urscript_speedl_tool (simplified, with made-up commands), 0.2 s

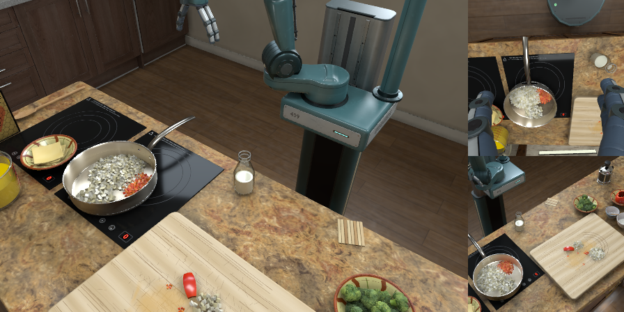R -102 421 983, 0 100 0, 79 0 -61, 106, tips 0 -63 122, 10 62 123, -10 62 123. Camera 816, 0 66 75, 100 0 0

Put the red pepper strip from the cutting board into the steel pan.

speedl(in_tool([0.000, 0.000, 0.002, 0.00, 0.00, 0.00]), a=5)
rq_move(0)
set_thumb([0.000, 0.005, 0.000])
set_index([0.000, -0.005, 0.000])
set_middle([0.000, -0.005, 0.000])
